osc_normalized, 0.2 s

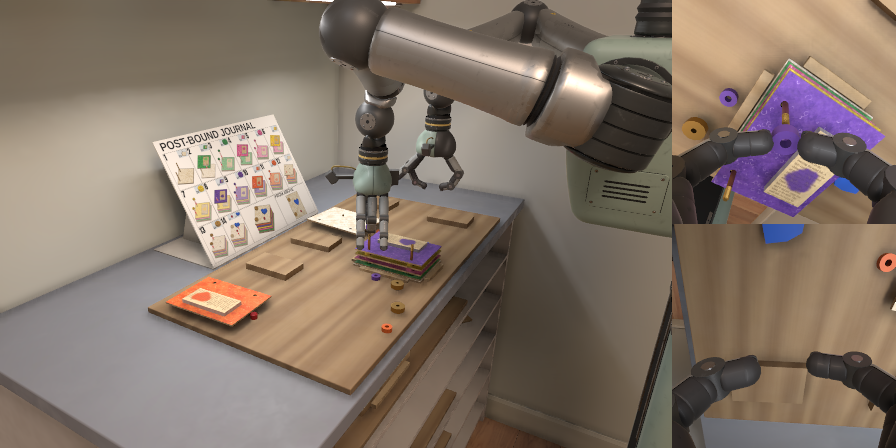R 452 -199 992, 0 0 -100, 99 16 0, 28, tips 0 -24 129, 23 101 130, 0 22 131, -23 102 129. L 500 38 960, 0 0 -100, 49 -87 0, 14, tips 0 18 128, 23 -91 138, 0 -14 130, -23 -91 138. Base. Camera 49 948 1373, 47 -80 -37, -86 -51 1

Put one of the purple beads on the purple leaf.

[0.000, 0.000, 0.000, 0.000, 0.000, 0.000, 0.55, 0.000, 0.000, 0.000, 0.000, 0.000, 0.000, 0.000, 0.000, 0.000, 0.000, 0.000, 0.000, 0.003, 0.002, -0.036, 0.006, 0.015, -0.013, 1.00, 0.000, 0.000, 0.000, 0.000, 0.000, 0.000, 0.000, 0.000, 0.000, 0.000, 0.000, 0.000, 0.000, 0.000, 0.000]
